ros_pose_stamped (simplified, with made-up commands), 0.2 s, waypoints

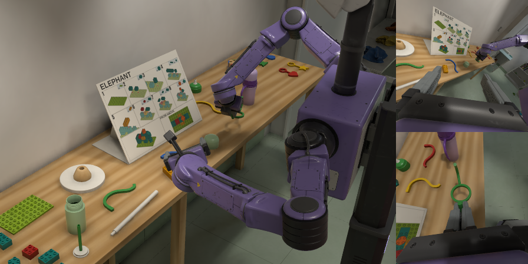R 494 -303 93, 5 -65 -76, -100 -9 0, 7. L 404 254 267, 49 -82 -30, -73 -57 37, 94. Base. Camera -182 1403 1120, 37 -77 -52, -89 -46 4
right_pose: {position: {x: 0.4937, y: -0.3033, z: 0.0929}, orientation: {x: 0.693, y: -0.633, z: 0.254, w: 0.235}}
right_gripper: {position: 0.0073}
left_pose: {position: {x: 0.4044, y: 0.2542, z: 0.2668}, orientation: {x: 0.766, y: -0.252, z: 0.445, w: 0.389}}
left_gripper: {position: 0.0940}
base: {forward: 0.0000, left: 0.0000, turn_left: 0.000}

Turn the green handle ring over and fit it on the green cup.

right_pose: {position: {x: 0.4873, y: -0.2933, z: 0.1101}, orientation: {x: 0.643, y: -0.720, z: 0.154, w: 0.209}}
right_gripper: {position: 0.0004}
left_pose: {position: {x: 0.4166, y: 0.1905, z: 0.2560}, orientation: {x: 0.762, y: -0.209, z: 0.374, w: 0.485}}
